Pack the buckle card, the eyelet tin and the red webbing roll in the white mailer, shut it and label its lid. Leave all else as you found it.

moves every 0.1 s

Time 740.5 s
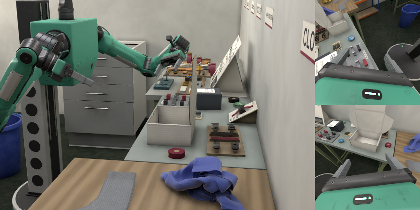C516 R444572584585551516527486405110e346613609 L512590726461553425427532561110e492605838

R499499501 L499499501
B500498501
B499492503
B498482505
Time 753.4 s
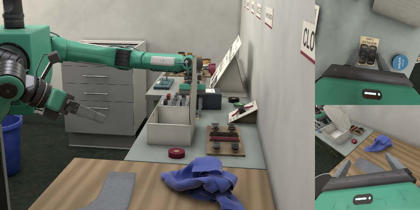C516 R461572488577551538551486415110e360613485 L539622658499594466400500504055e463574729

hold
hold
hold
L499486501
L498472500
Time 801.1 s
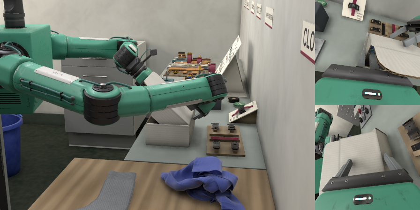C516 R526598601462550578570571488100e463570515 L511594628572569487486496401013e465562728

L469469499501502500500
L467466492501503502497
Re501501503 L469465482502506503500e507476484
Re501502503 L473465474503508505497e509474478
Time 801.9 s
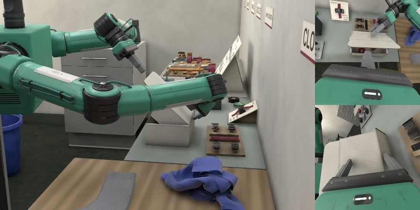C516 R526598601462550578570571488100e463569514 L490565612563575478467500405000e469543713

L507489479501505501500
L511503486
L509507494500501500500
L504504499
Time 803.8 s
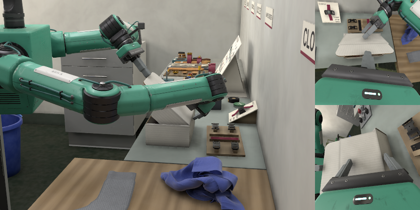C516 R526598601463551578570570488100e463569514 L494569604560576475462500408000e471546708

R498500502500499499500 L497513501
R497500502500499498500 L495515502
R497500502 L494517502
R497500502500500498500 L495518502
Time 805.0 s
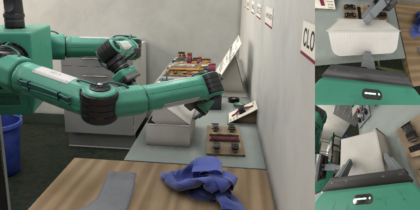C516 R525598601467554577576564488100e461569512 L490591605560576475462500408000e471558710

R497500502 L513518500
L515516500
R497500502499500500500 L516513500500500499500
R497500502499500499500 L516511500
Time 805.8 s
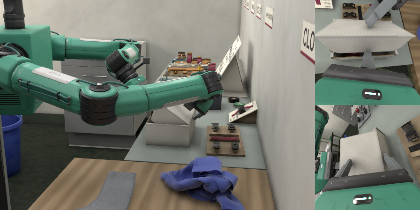C516 R525598601468555577577563487100e461569512 L499599604561576475462500408000e470563710

R496502502499500494500
R495505502499500489500
R494506502498500487500
R495506502498500489500 L499497501
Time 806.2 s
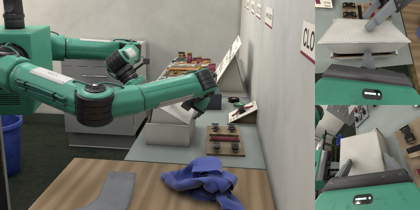C516 R524600601476560576584552486100e459569508 L499600604560576475462500408000e470563710

R496505502498500491500 L493496502
R496506502498499492500 L485494503
R496505502498499493500 L481491503
R497503501499500494500 L479490503
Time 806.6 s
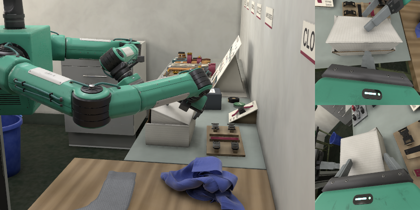C516 R523601601481563575589544485100e457569505 L494598605561575475462500408000e470562710

R497503501499500494500 L477484504
R497504501499500493500e497498496 L477478504
R497504501498500491500 L479477504
R497505501498500490500 L484481503
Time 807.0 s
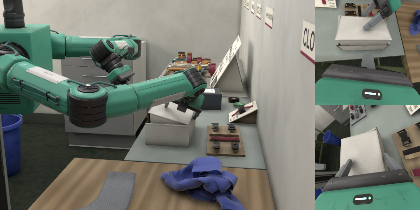C516 R523602601487566574592535485100e455568503 L485590606561575475462500408000e471558710

R496506501498500489500 L490491502
R496506502498500488500
R497505502497500488500 L499499501
R497505501498499488500
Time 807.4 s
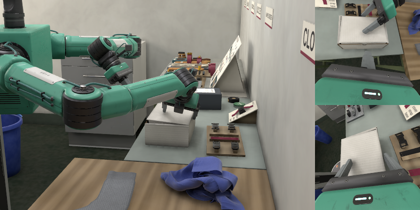C516 R522604602500569572597518483100e452568499 L483588606561575475462500408000e471557710

R498506501498499490500
R498509501498500493500
hold
R499511500498500497500
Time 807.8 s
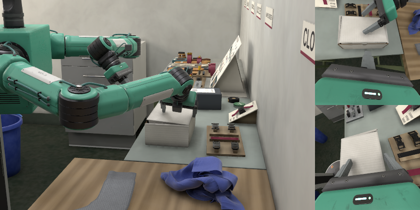C516 R521603602504569572598512483100e451568498 L483588607561575475462500408000e471557710

hold
hold
hold
R498519501495500494500
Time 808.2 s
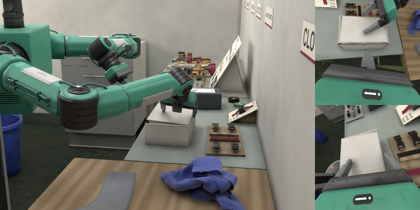C516 R521603601505568573598512483100e451568497 L483588607561575475462500408000e471557710

R498525501493500492500
R497528500493500491500
R498530501494500492500
R500531500494499493500
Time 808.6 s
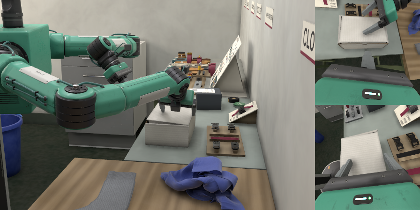C516 R521603602508569572598507482100e450567496 L482588607561575475462500408000e471557710

R500531500
hold
hold
R501536500492500498500
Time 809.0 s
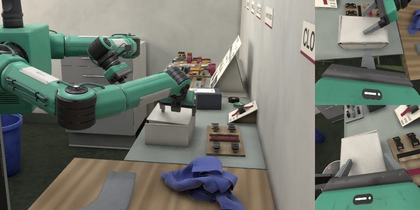C516 R521603601507568573598508483100e450568497 L483588607561575475462500408000e471557710

R502540500491500503500
R502537500492499506500
R502532500493499506500
R502527500494499505500
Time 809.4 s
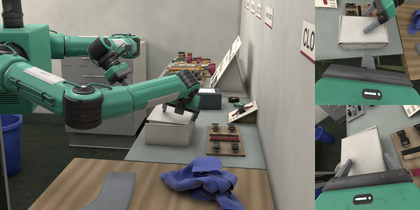C516 R522606601493568573595527484102e453569501 L483588607561575475462500408000e471557710

R502522500494500503500
hold
R500518501495500495500
hold
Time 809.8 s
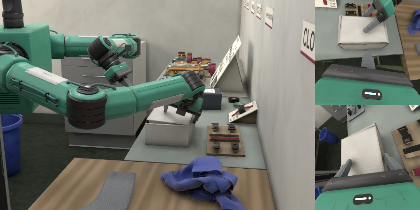C516 R522606601488568572593533484101e455569503 L483588606561575475462500408000e471557710

hold
R500512500496500495500
R500507500497501497500
R500502501498501498500
R500497501499501498500
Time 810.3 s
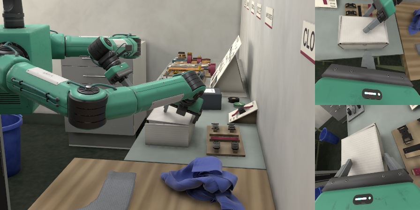C516 R522606601488568572593534484101e455569503 L483588607561575475462500408000e471557710

R500491501500501499500
R499488501501501500500
R498490501
hold
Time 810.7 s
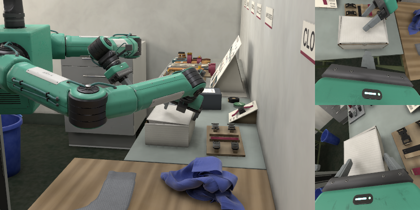C516 R522603601488568573592534483100e455568503 L483588606561575475462500408000e471557710

hold
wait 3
R499500501
Re502498502
hold
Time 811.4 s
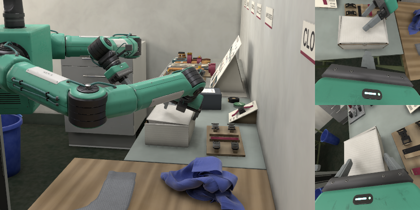C516 R522603601488568573592534483100e455568503 L483588606561575475462500408000e471557710

hold
hold
R499498501 L503507500500505501500
R499497502501500501500 L507516498500509501500
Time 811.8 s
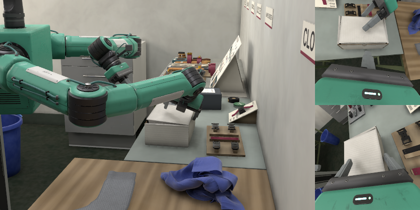C516 R522603601488568573592534483100e455567503 L483589606560576474460500408000e470558711

R499495502 L510521498500512502500
R499496501501501501500 L510522498501513502500
R498496501 L510522498501514502500e495509514
L509521498501513501500
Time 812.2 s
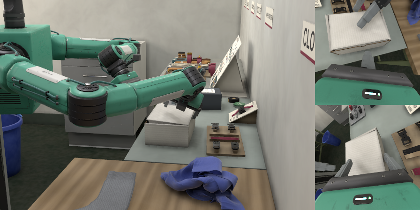C516 R522602601488566574592536483100e455567502 L488598605552578465444500417000e469563716

L509518498500511501500
L509515498500508501500
L509510499
L508507499
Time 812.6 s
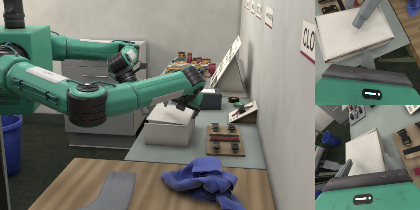C516 R522601602488566574592536483100e455567502 L492604604547579460435500424000e468566719

L507503499500501500500
L506500499
L505499500
L505498500
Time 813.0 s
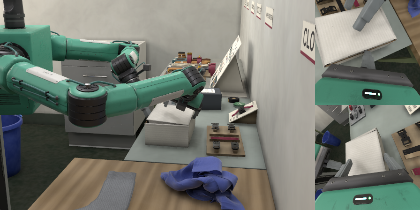C516 R522602601489566574592535482100e455567502 L495606603546579459434500425000e468566718

R498499501 L504497500
L503496500
L502494501
L502491501
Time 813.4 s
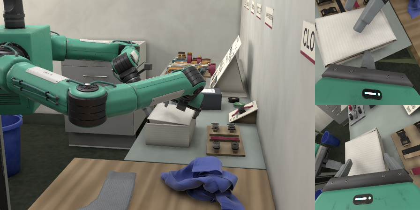C516 R523602601489567574592535482101e455567502 L496605603546579459434499425000e468566718

L502490501
L502491501
L499493501
L495495502
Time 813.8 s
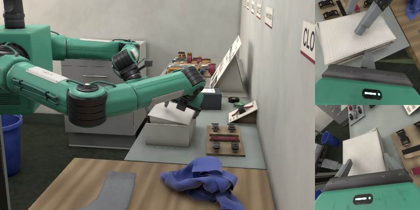C516 R523602601489567574592535482100e455567502 L496602603546579459434499425000e468564718

L486495504
L478494505
L482495504
hold
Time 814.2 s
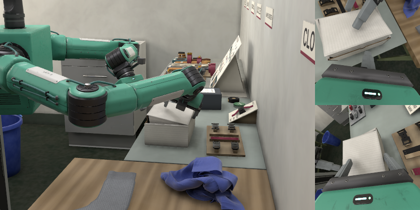C516 R522601601488567574592535483100e455567502 L489600604546579459434500425000e468564719

hold
hold
hold
hold
L498499500
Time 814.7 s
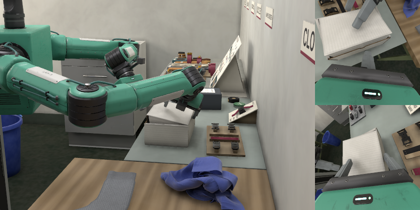C516 R522602601488566574592536483100e455567502 L489600604546579459434500425000e468564719

hold
hold
hold
R502490489500500499500 L498496515500501499500e495494514
R504481476499500496500 L499491530501503498540
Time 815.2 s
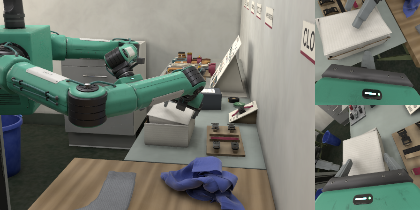C516 R522601601488566574592536483100e455567502 L489600604546579459434500425000e467563721

R502476464495500490500 L502483541503508495540
R496480458491500484460 L506480545505514492540
R490486456489501479460 L512479543507519490500
R484494460488501477460 L517483538508521489500
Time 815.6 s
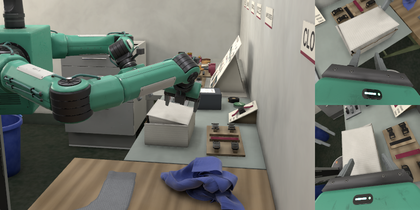C516 R522593585500574568596518480087e445561490 L491594621547577456424510436044e459557740

R480501463488501477468e460490466 L524488534508521488500e478487534
R478507467488501477500e459491469 L529495533508521488500
R477512472488501476500 L532502529509522488500
R478517478487501476500 L533509524509522488500
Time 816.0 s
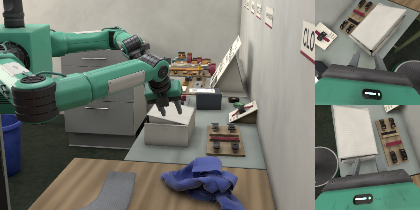C516 R513595569531580552595477479044e427557477 L504590636545574450411532467044e451553752

R482523484488501477500 L533515516509522487500
R485527490489501479500 L531520510509522487500
R490529498491500484500 L528525503509522488500
R495529505494500489500 L523529497508520489500
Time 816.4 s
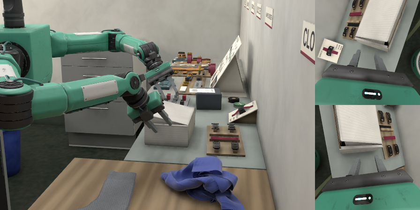C516 R507606565555574539583447484044e416560472 L518598640542573446414550500044e450556752

R500527510 L513531492505514492500
R501522512499500498500 L506530489503508495500
R501513513 L500525488502504497500e508509489
R501507514 L497520488
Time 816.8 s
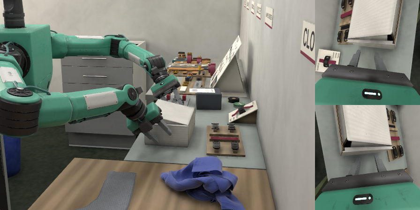C516 R507615569558572537581443485044e420564474 L522611636540572444419557516044e454562748

R501503509 L497512488
L497507488
L497502492
hold
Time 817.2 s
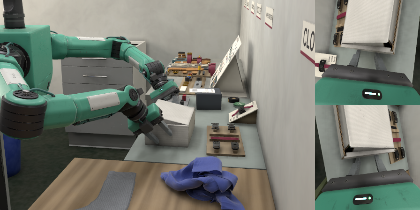C516 R508616571558572537581443485044e422565475 L521615632540572444419557516044e456563744

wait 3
R499499502
R499499503
L498498498
R499498503
R499495503501500503500 L498495498500500503500
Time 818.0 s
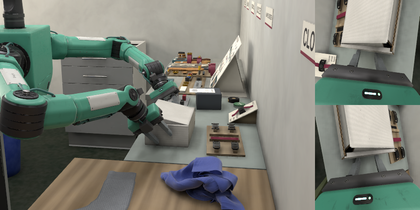C516 R508617571558573537581443485044e422565475 L521615632541573444419557516044e456563744

R500491503502500507500 L500492497500501507500
R502487502502499510500 L502488497501501511500
R502486502503499513500 L501488498501500513500
R502487503503500515500 L501488498502500515500
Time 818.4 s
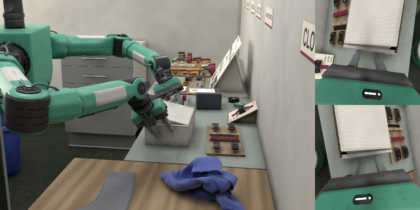C516 R508612571546580539589457484044e424563476 L522611631528580446411543517044e458560741

R502487503503500516500 L501488498502500516500
R503488502504500517500 L503488497502500517500
R504488502504500518500 L503490497502500518500
R505488502504500518500 L506491497502501519500
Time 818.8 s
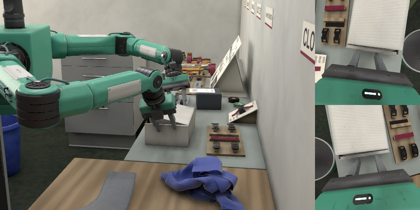C516 R510608571525587542596481482044e430561479 L524607631508586450404520519044e462557734

R507489502504499518500 L505491497502500519500
R507490502504499518500 L505492497502500519500
R506490502503500517500 L505492497502500517500
R506492501503500516500 L505493498502500515500
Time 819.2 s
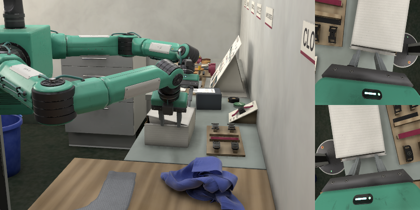C516 R513604571503588547598507482044e438560485 L527604630485588454402493519044e467557722

R505494501503500514500 L505494499502500513500
R504495502502500511500 L504496499502500511500
R503496503501500508500 L502498498501500509500
R502497503501500505500 L500498497501500506500
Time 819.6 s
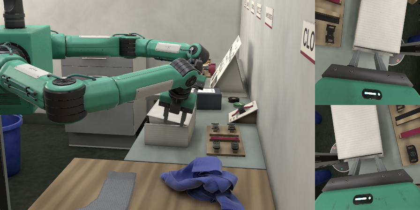C516 R515603571490586550596521483044e444561490 L528603629473586456404479519044e470557712

R500498503500500501500 L499499498500500501500
R498500503499500497500 L497500498500500496500
R496500504498500493500 L494501499499500493500
R495502504498500489500 L492502499498500490500
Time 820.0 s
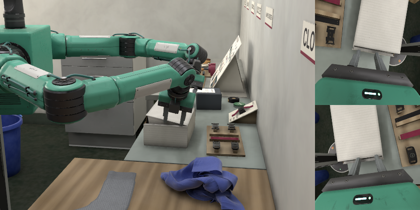C516 R515603573494587549597516483044e444560489 L528604628477587455403484519044e470557713

R493503504498500487500 L492502499498500487500
R492505504498500486500 L491503500498500485500
R492506504497500484500 L491505501497500484500
R493509504497500483500 L491506501497500483500
